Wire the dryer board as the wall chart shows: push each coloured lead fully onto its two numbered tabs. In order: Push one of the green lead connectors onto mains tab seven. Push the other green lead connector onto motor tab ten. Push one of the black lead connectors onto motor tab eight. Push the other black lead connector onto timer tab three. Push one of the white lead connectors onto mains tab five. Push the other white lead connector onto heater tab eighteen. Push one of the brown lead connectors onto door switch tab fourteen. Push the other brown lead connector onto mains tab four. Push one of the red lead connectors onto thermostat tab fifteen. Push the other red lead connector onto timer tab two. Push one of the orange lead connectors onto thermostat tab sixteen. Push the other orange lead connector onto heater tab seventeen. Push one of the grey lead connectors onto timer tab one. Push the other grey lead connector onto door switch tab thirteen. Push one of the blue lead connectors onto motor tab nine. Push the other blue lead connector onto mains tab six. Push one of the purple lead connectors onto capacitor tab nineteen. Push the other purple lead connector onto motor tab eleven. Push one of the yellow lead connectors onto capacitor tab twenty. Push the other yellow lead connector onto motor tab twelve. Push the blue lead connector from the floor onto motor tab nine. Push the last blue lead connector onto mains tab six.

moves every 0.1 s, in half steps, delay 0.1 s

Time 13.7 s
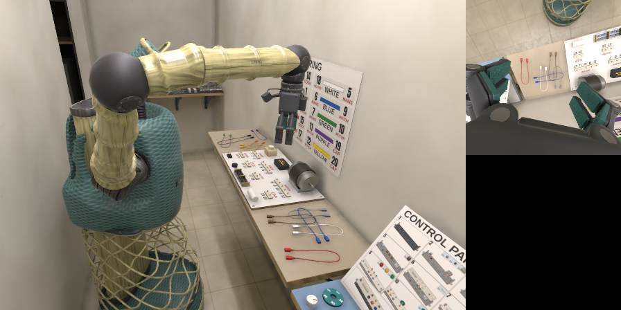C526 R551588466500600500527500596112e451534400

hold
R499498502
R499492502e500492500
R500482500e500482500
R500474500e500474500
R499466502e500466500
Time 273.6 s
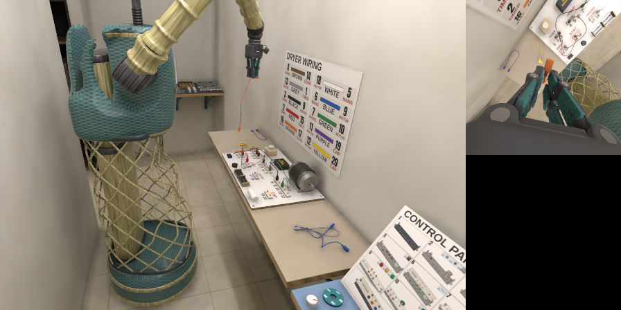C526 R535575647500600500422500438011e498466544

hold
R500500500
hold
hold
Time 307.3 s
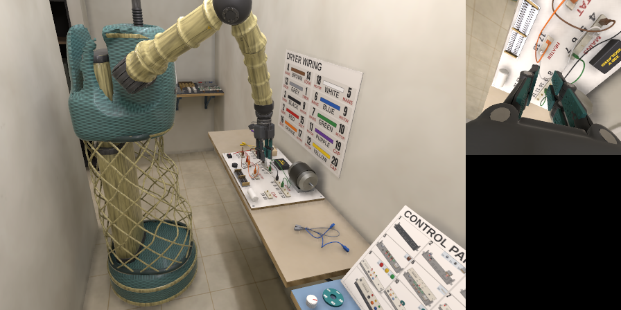C526 R549648549508599489585499553026e505496492

R554512379501468503500
R554512379502468501500
R551512381500468500500
R551512381499468502500
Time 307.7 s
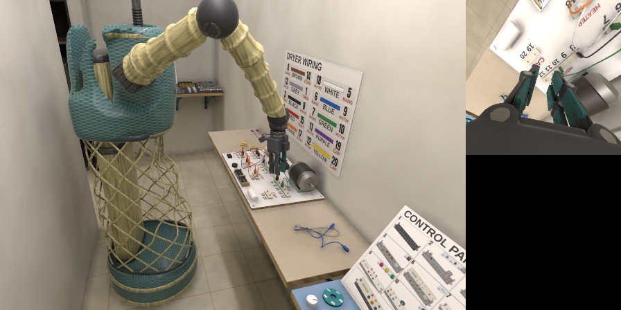C526 R561651522508599493569499572026e495505471

R553512381501466503500
R556510380501466503500
R554512379500468500500
R552518383500466500500e485552465
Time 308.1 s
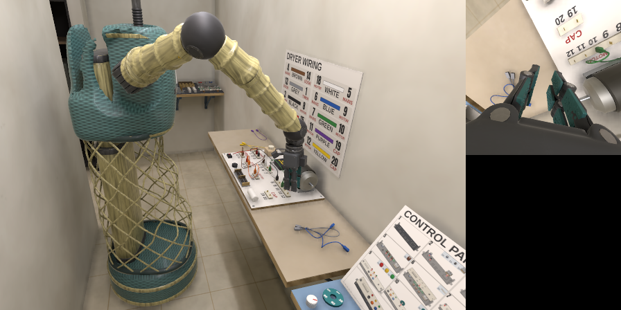C526 R572653496507600497549499587026e487517457

R549528391499466502500
R538548421499470502500
R522570455500474500500
R510566482498482499500
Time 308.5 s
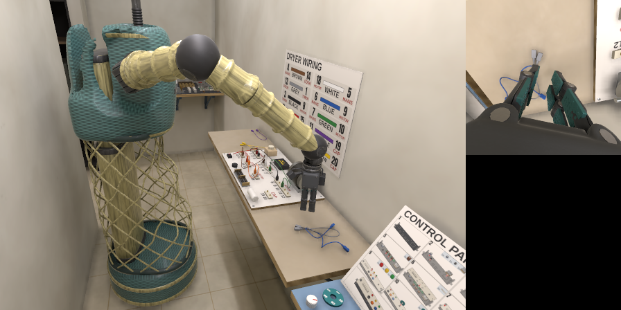C526 R582660473506600499527499596026e485530451

R503542497499490497500
R500518504499496497500
R498504506
hold
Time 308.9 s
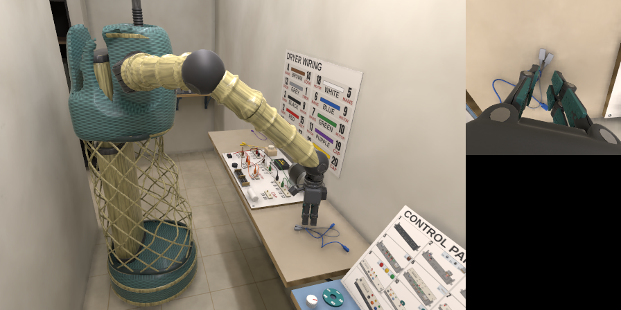C526 R583671470506600500518499598026e488537451

hold
hold
hold
hold
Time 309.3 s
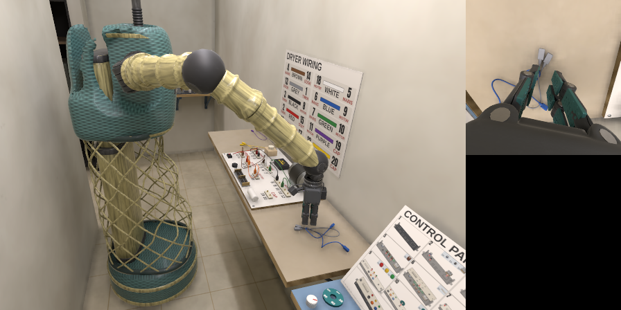C526 R583671470506600500518499598026e488537451

R500498504
R500498504
hold
hold
R484498497499492502500
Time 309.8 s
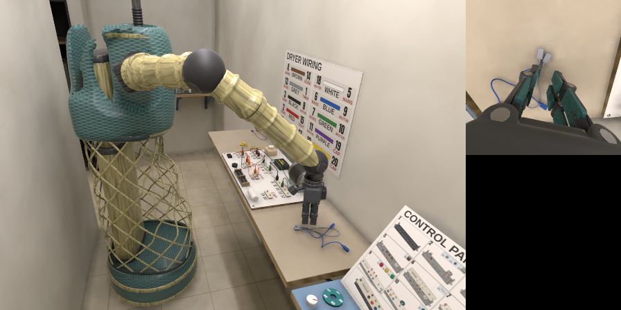C526 R583671471506600500518499598026e488537451

R467500495499484506497
R456504492501482509500
R449510491501482509496
R449514491501482509500e480502485
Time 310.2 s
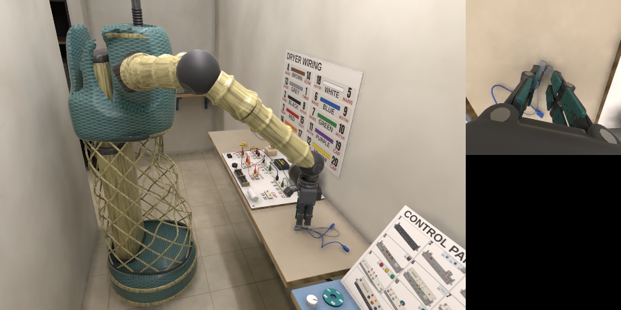C526 R576671469502600500507500600022e485537449

R451516492499482508500
R461516494499482508500
R472514494501484507500
R486516498500490504500
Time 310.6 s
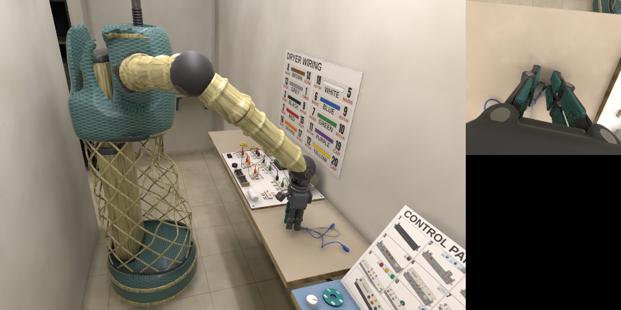C526 R567675467496600500494500600022e481537446

R495518502
R499516502
R501512503
R506506502
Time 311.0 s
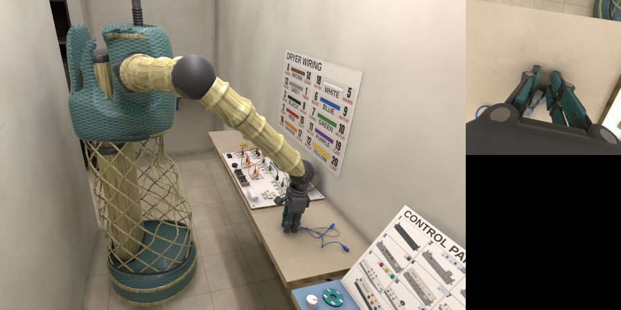C526 R565679467495600500491500600022e482540446

R508500501
R506500501
hold
hold
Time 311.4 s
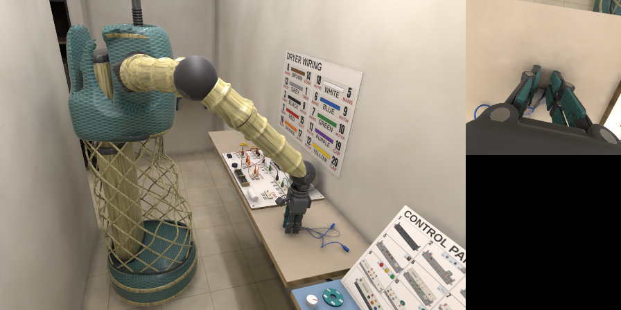C526 R567679467495600500491500600022e483540447

R499500502500500500491
hold
hold
hold
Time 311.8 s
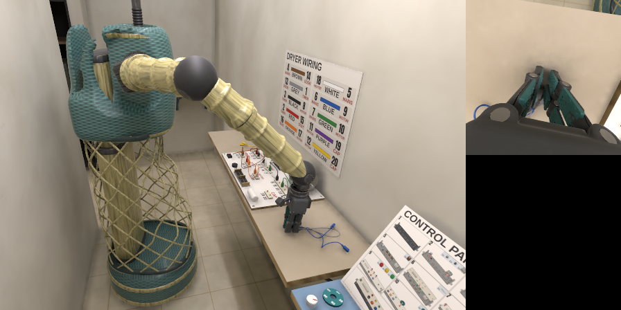C526 R567680467495600500491500600013e483540447

R499498502500500500497
R499498502500500500496
hold
hold
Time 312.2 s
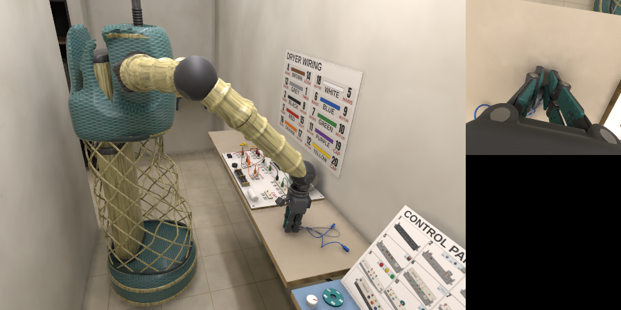C526 R567679467495600500491500600012e483540447

R492498499
R480498496
R468498493
R461496490
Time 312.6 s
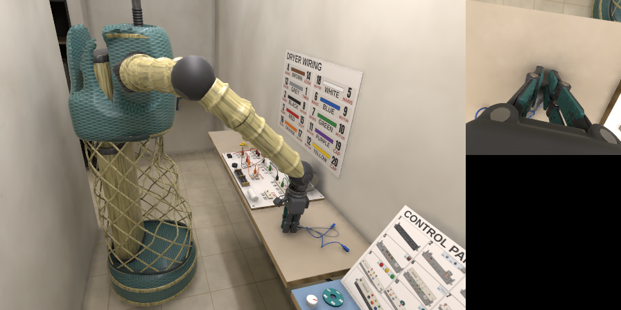C526 R564680466495600500491500600012e482540445

R455496489
R451500488
R455500489e467494481
R458500491
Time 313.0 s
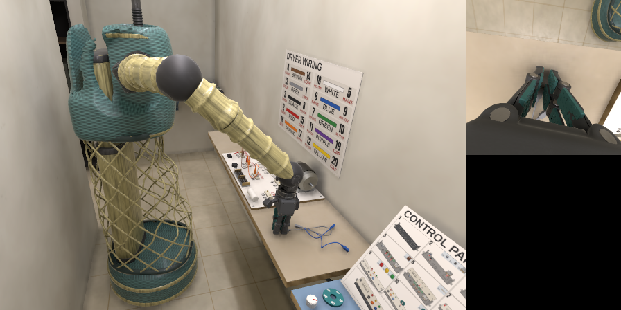C526 R554679464495600500491500600012e474539440

R473498493
R482500497499500502514
R492500499
R497500501
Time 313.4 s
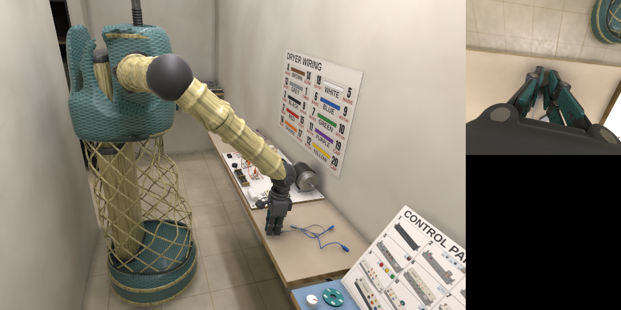C526 R549679462495600500491500600016e468539438

hold
R499498502
R506486502501500498500
R518472503502500496500
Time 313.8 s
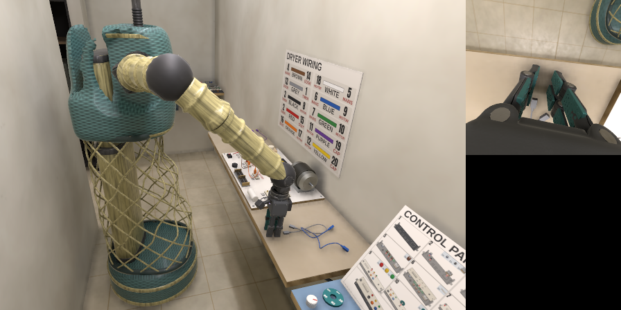C526 R549679462495600500491500600026e468538438

R535464504502500490500
R551462507502500486500
R551470507499500487500
R541482505500500489500
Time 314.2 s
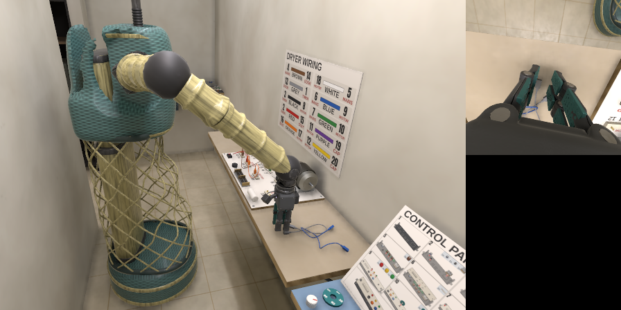C526 R557672463502600501491499600026e467537437

R524492504
R508496501500500496500
hold
hold
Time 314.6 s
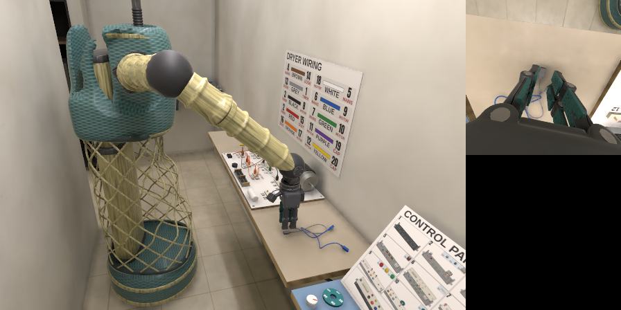C526 R562670463507600501491500600026e468536438

R512510503500500496494
R524520499501500492500
R529524499502500490500
R525524498501500487500
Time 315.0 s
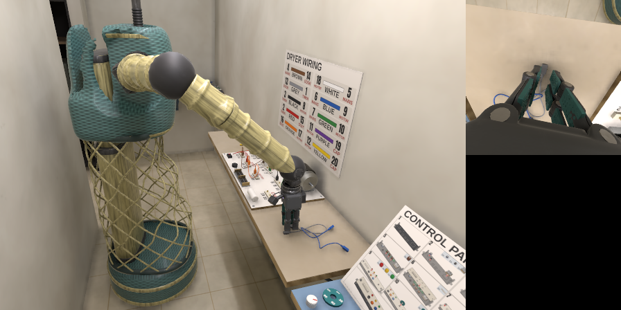C526 R565673463511599501491500600020e470538439

R515522500
R504520500
R502514501
R499510502
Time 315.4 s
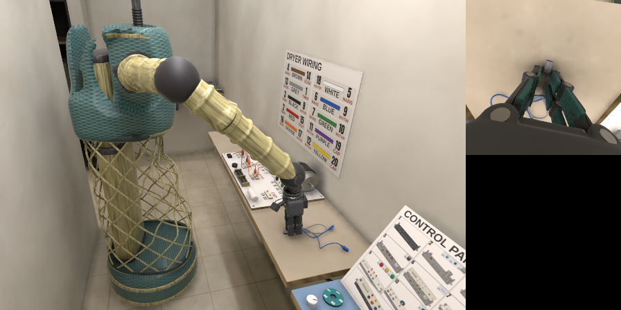C526 R568678463515599502491500600020e473540440

R499506502
hold
hold
R497504501500500500492
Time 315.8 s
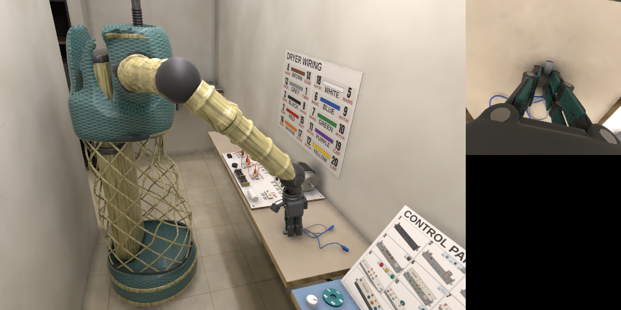C526 R568679463515599501491500600020e473541440

hold
hold
hold
R500502500501500498497
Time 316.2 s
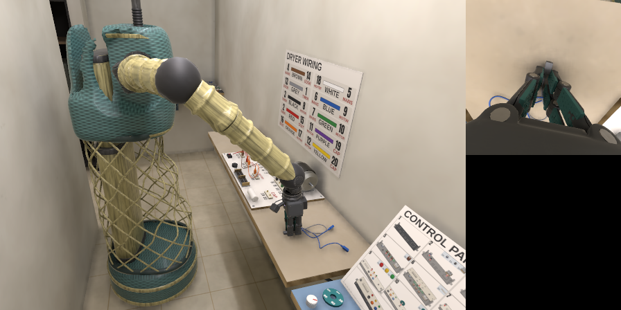C526 R568679463515599501491500600012e473541440

hold
hold
R500502500500500500500
hold
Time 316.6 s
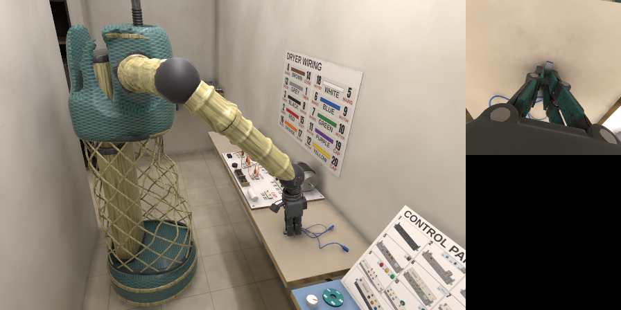C526 R568679463515599502491500600011e473541440

hold
R494498499500500500500
R486490498499502502500
R471476496499504506500
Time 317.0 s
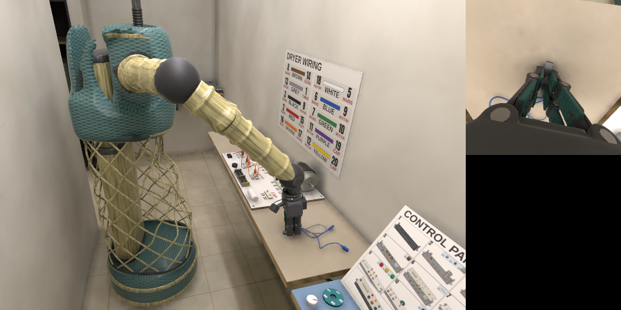C526 R567679463515599502491500600011e472541440

R457462494501506509500
R445446492500506511500
R439434489500506511500e435472474
R438428488498508510500e423478471
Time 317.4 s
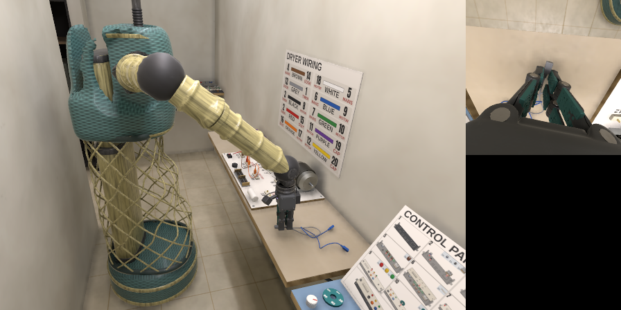C526 R557670461509600501495500600011e463538435

R438426488498508510500e414494467
R443422491500508511500e402530460
R454416491501510509500e405542463
R468412493501514507500e430534476
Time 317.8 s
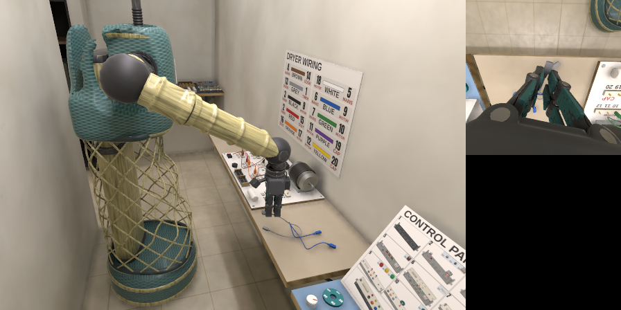C526 R545653458503600500501500600011e444538428

R486404498499516506500e455516487
R504398502498518504500e477490497
R517398507498522504500e500470504
R527398509500534504500e515454511
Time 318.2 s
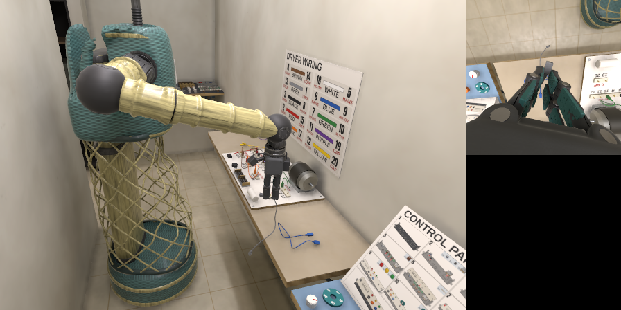C526 R543633457501600501514499599011e432543424

R535402511499550502500
R543408512499574502500
R547416512500594500500
R547428512500604500500
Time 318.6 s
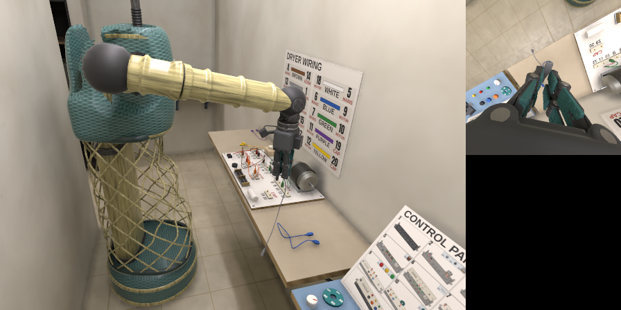C526 R551613458500600501556500583011e437531428

R546436509500608500500
R543446507500608500500
R540454504500610500500
R534460502500612500500
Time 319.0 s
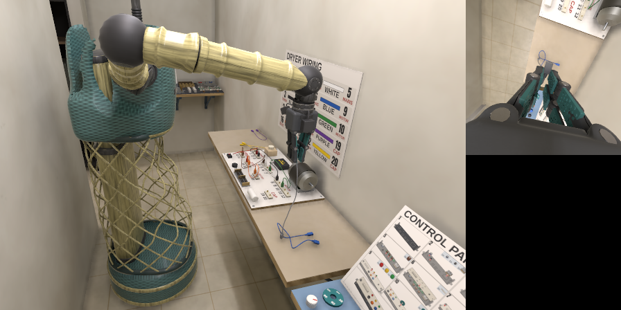C526 R561599460500600500599500516011e445517434

R529464499501610498500
R526468496501610498500
R521470496500610500500e521448533
R520470504500608500500e519446537
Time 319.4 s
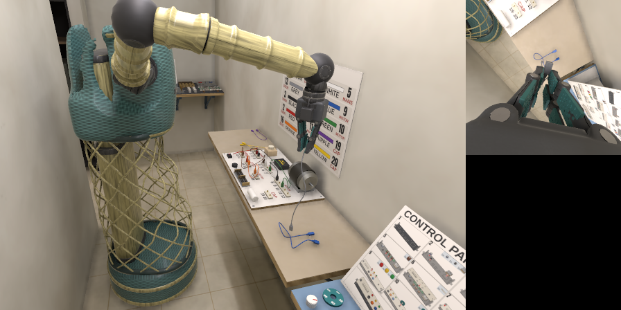C526 R567592460500600500578500437011e451507440

R518468510500608500500e517448536
R512470512500610500500
R512470512498612499500
R509474508498610499500
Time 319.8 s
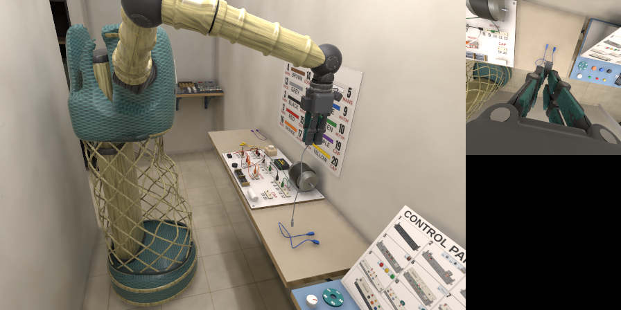C526 R571586460500600500507500400011e455496448

R511476505500610500500
R510478502500608500500e519452547
R509480499500606500500e518448554
R508480501500592500500e516456548
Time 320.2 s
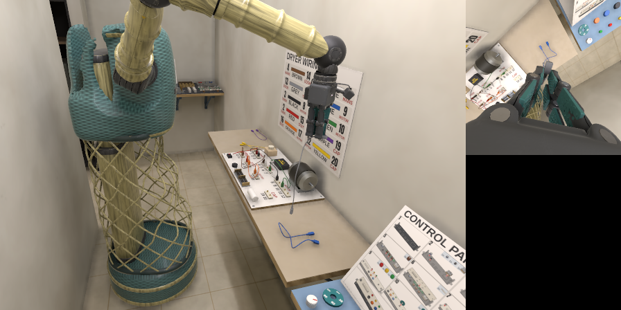C526 R574581461500600499432500427011e459485458

R507482505500576500500e514466539
R504486506500554500500e512476529
R503492503500532500500
R502496501500516500500
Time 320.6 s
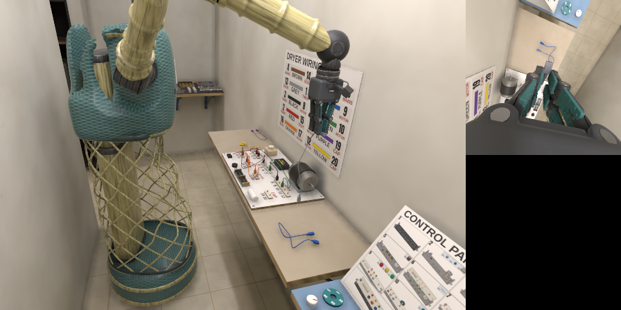C526 R575578462500600500405500469011e462478466

hold
hold
hold
hold
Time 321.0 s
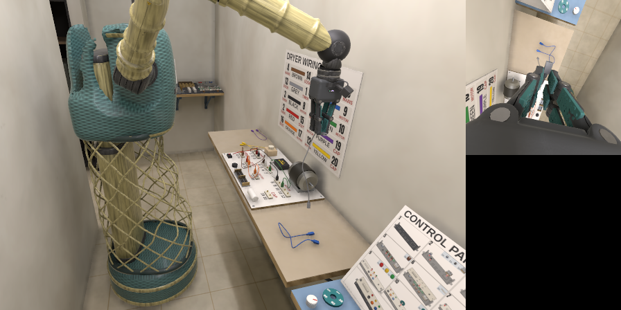C526 R575577462500600500404500474011e463477467

hold
hold
hold
hold
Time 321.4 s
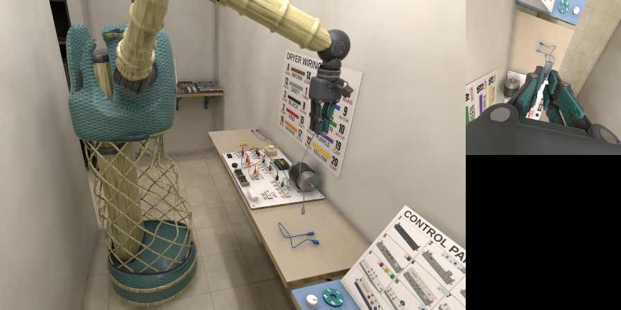C526 R575578462500600500404500473011e463477467

hold
R497498507
R496500514500496500500
R493500525500494500500
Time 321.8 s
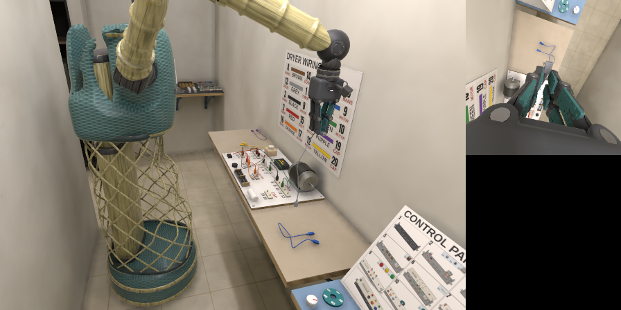C526 R575577462500600500404500473011e462477467

R488498538500490500500
R484496552500488500500
R484496563500486500500
R482498577500484500500
